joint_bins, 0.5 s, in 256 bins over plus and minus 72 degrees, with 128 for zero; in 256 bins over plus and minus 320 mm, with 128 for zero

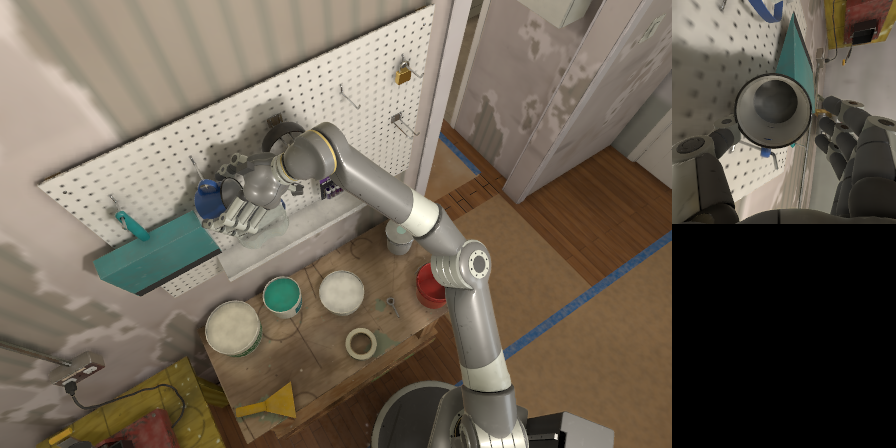R joints 63 62 120 58 -91 88 -137, 762 -202 785, 77 31 -56, -45 89 -13, 100, tips 0 -64 176, 30 60 178, 0 60 178, -30 59 178. Torso joints 989. Camera 317 129 1519, 23 -43 -87, -92 -38 -6

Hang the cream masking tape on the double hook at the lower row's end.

137 124 134 130 131 135 125 167 128 129 128 128 128 128 128 128 128 128 128 128 128
